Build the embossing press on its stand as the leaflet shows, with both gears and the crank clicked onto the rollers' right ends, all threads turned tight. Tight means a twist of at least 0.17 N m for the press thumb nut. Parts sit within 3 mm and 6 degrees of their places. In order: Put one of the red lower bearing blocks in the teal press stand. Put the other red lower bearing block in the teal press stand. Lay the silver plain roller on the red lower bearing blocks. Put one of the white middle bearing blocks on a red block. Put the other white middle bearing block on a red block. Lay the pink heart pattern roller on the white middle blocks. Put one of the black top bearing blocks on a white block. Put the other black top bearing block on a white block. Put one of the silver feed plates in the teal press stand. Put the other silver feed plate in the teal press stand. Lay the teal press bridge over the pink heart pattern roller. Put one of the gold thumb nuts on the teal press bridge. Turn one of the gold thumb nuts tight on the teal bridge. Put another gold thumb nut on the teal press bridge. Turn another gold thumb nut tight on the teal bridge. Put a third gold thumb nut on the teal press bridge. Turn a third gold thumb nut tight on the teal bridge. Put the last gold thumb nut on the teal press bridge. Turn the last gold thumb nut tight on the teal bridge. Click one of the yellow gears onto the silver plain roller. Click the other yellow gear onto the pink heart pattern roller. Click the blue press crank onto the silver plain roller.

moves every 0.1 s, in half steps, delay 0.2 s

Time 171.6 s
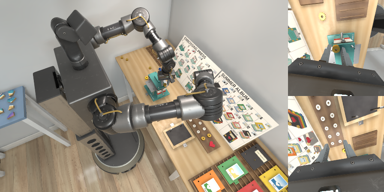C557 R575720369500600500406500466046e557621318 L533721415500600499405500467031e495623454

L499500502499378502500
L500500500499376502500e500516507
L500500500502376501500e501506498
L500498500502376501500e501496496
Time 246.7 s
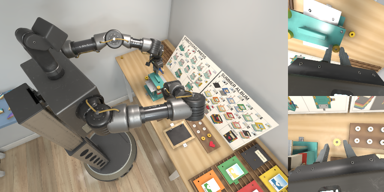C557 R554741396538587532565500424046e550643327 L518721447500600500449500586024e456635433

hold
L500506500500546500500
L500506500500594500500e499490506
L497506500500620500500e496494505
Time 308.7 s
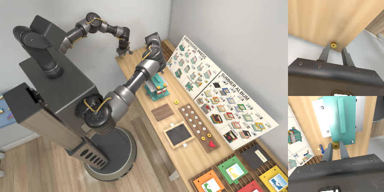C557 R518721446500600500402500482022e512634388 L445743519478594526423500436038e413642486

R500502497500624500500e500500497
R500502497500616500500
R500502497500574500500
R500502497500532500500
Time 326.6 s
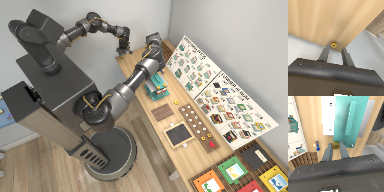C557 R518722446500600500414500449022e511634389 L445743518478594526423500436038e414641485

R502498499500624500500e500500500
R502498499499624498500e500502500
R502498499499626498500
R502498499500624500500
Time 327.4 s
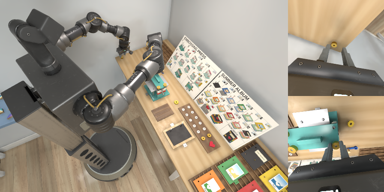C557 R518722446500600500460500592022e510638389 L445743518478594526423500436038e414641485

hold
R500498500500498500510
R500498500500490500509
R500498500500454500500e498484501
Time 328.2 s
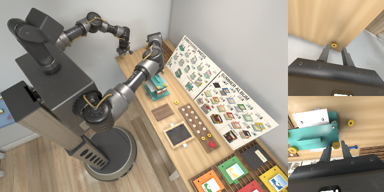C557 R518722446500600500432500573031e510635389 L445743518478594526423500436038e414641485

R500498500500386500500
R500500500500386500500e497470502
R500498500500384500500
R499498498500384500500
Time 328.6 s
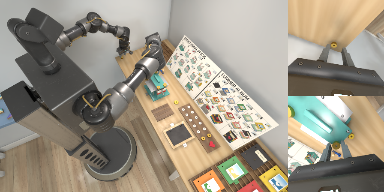C557 R518722446500600500400500491031e510631389 L445743518478594526423500436038e414641485

R497500500500386500500e498492501
R500500500500386500500
R501500502500386500500e500502500
R500500500500386500500
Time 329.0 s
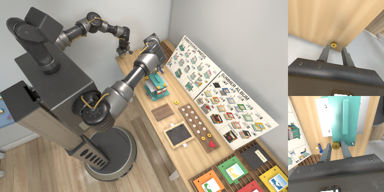C557 R518722446500600500431500428031e510627390 L445743518478594526423500436038e414641485

R500500500500386500500e502502499
R502498499500386500500e500502500
R499502498500384500500e500506500
R502500499500386500500e500500500
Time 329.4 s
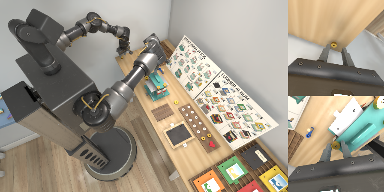C557 R518722446500600500515500401031e510627390 L445743518478594526423500436038e414641485

R499504498500386500500e500504500
R500498500500386500500e502502499
R501498502500386500500
R499504498498386501500e500502500
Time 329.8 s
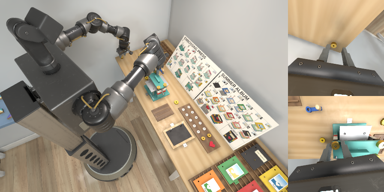C557 R518722446500600500576500435031e510627390 L445743518478594526423500436038e415640485

R500498500500386500500e502502499
R500500500500384500500e503504498
R501498502500392500483e502498499
R499500498500430500500 Le500502500
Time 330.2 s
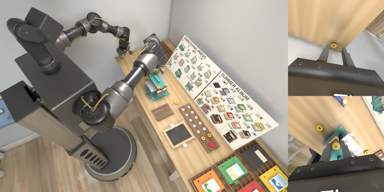C557 R518722446500600500600500510031e510627390 L445743518478594526423500436038e414641485

R499498498500480500500e502502499
R502498499500542500500
R502498499500590500500
R502498499500616500500
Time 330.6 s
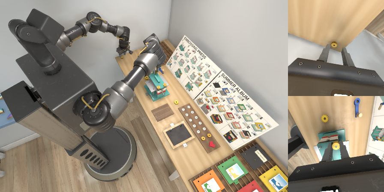C557 R518722446500600500589500546022e510628389 L445743519478594526423500436038e414641485

R502498499500622500500
R502498499500622500500
R502498499500620500500e500512500
R502498499500618500500e500500500
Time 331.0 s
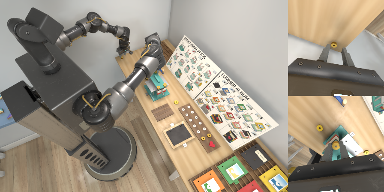C557 R518722446500600500595500468022e510634389 L445743518478594526423500436038e414641485

R500498500500618500500e500496500
R500498500499620498500e500496500
R500498500499620498500e500498500
R500498500500620500500e500502500 Le500498500
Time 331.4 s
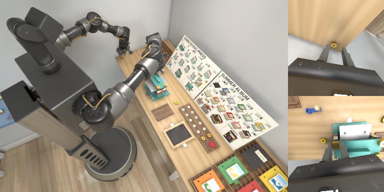C557 R518722446500600500539500408022e510634389 L445743518478594526423500436038e414641485

R502498499500620500500e498502501
R502498499500620500500e495498504
R502498499499620498500e497498502 Le497506500
R502498499499620498500e498498501
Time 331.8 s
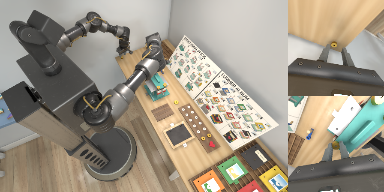C557 R518722446500600500458500409022e510634389 L445743519478594526423500436038e415640485

R500498500500622500500e500502500
R500498500500622500500e500500500
R502500499500616500500e500500500
R502500499500574500500
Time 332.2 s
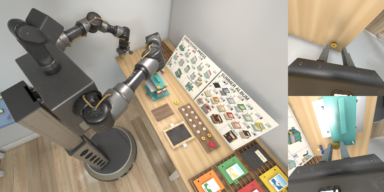C557 R518722446500600500404500471024e510634389 L445743519478594526423500436038e414640485

R501500502500530500500
hold
hold
R500500500500542500500e500498500
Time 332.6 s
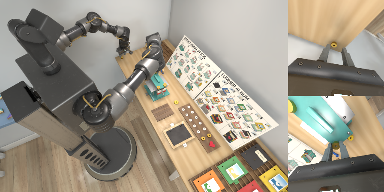C557 R518722446500600500401500513023e510634389 L445743518478594526423500436038e414641485

R500500500500574500500
R502500499500560500500e500498500
R502500499500526500500
hold
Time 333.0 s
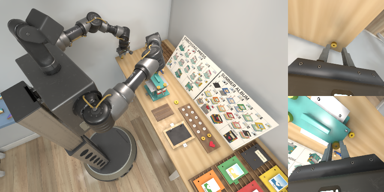C557 R518722446500600500410500543024e510634389 L445743518478594526423500436038e414641485

hold
hold
R502500499500500500510
R502500499500500500508
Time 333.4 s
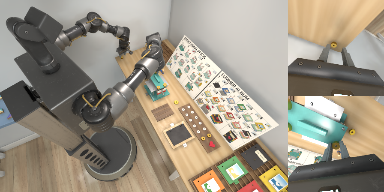C557 R518722446500600500412500547024e510634389 L445743518478594526423500436038e414641485

hold
hold
hold
hold
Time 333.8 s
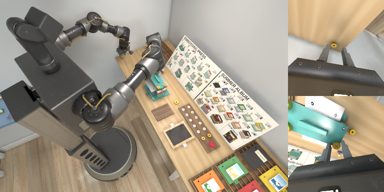C557 R518722446500600500412500547032e510634389 L445743518478594526423500436038e414641485

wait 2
R500488500 L496508505
R499472498 L491516514
R504454492e516456488 L482524529
R511444479500500500514e532444476 L479528539
R530446450e557436449 L481536532e494536499
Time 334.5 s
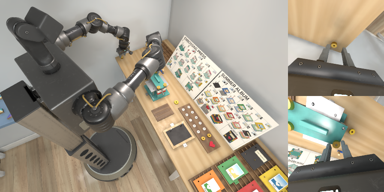C557 R518719446500600500412500547032e512630388 L444745520478594526423500436038e414643485

R545460418e579448422 L491540514
R558476395e588464405 L496532505
R563486389e585476397 L501518502502500499462
R563506384
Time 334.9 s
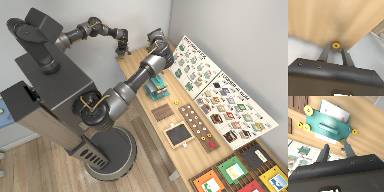C557 R527708432500600500412500547046e526619374 L440753526478594526424500436038e414650484

R561516388 L497504500
R555524400
R549534410
R539544430
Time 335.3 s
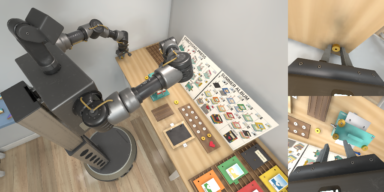C557 R538710412500600500412500547046e541619353 L440755526478594526424500436024e414651483

R526544452e515518466
R513536475e506514485
R506524491499500498500
R502510499
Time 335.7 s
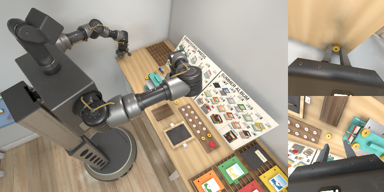C557 R545719399500600500412500547046e545623344 L440755526478594526424500436024e414651484

hold
hold
L500500500
hold
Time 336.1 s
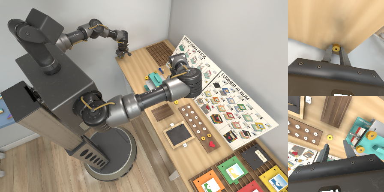C557 R546721398500600500412500547046e545624344 L440755526478594526424500436024e414651484

L500494500
L500480500
L504456495500492497500
L509432486504480492500
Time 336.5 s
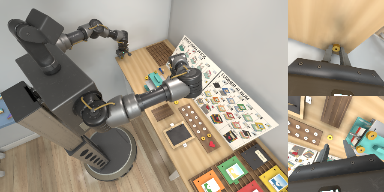C557 R546721398500600500412501547046e545624344 L440754526478594526423500436024e414650484

L521420474505462484500
L529422463509440476500
L534434456508426471500
L538444451509418468500
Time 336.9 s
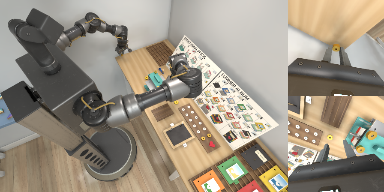C557 R546721398500600500412500547046e545624344 L443740522481595525437508422024e409639489

L540452450506416468500
L540458447504416469500
L543462444501414469500e503472500
L544466442501414469500
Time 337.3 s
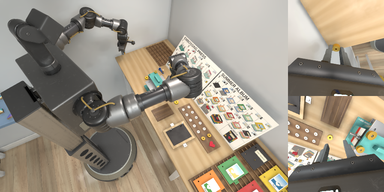C557 R546721398500600500412500547046e545624344 L452728511490597522500522402024e405635491

L546468442498414471500e514464495
L546472442497414472500
L548472441494414472500
L545476438492414473500
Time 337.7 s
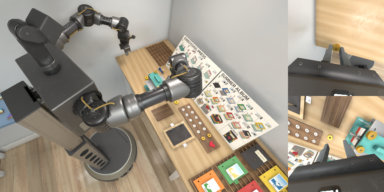C557 R546721398500600500412500547046e545624344 L460722501498598518553517417024e407629490

L545478440491414474500
L547480439489414476500
L550480437488412474500
L548480438486412475500
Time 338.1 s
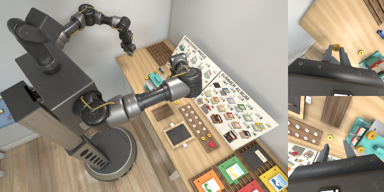C557 R545721398500600500412501547046e545624344 L470717489507599514593499463024e410631488

L548482438483414478500
L548484438481414479500
L548486438480416480500
L550486437477416480500
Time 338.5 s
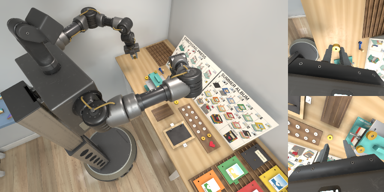C557 R546721398500600500412501547046e545624344 L480713476515598511595482524024e414635486

L547488436475416481500
L548488438474416482500e533448480
L549490435471416482500e534448479
L548488438469418483500
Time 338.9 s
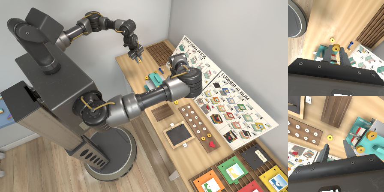C557 R546721398500600500412501547046e545624344 L490711463524597507562480576024e421635481

L549496432471424485500
L553496434476438488500
L547504439481456492500
L538510451489476496500
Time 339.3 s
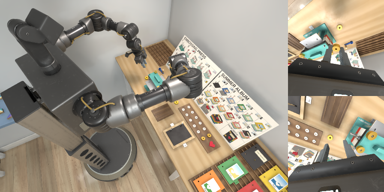C557 R546721398500600500412501547046e545624344 L500709450532595503510493599024e428636476

L523516467496490498500
L511516484
R498500501 L500514497
L498510501
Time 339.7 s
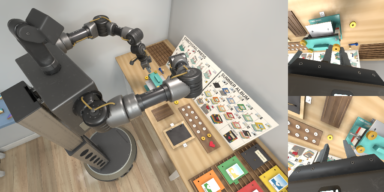C557 R546721398500600500412500547046e545624344 L508712441534594502494500600024e433639470

L498506501
hold
L500500500
hold
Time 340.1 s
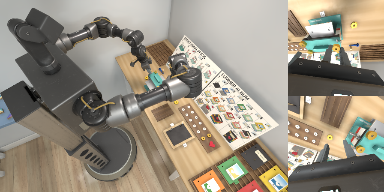C557 R545721398500600500412501547046e545624344 L508714441534594502494500600024e433640470

hold
hold
L498506501
L496516501
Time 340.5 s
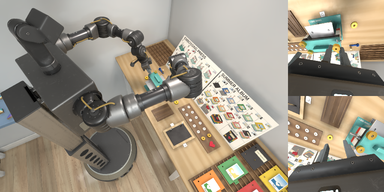C557 R546721398500600500412500547046e545624344 L508714441534594502494500600024e433640470

L496526501
L497528502
L498524501
L500516500e500504500
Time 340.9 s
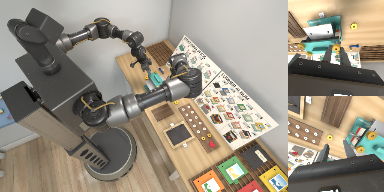C557 R546721398500600500412500547046e545624344 L507717441534594502494500600024e432643471

L500508500
hold
hold
hold
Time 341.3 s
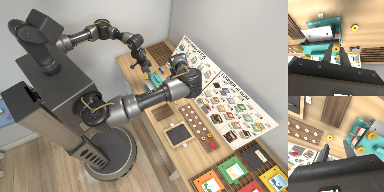C557 R545721398500600500412501547046e545624344 L507720441534594502494500600024e432644471

L498502501500500500510
L498500501
hold
L500498500501500502500
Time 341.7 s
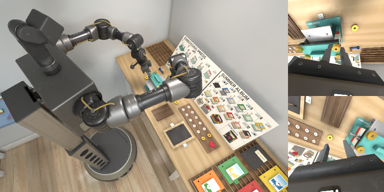C557 R546721398500600500412500547046e545624344 L507720441534594502494500600034e432644471

L499498498500500510500
L499500498500500523500
L499502498498500534500e554462442
L496502498498500540500
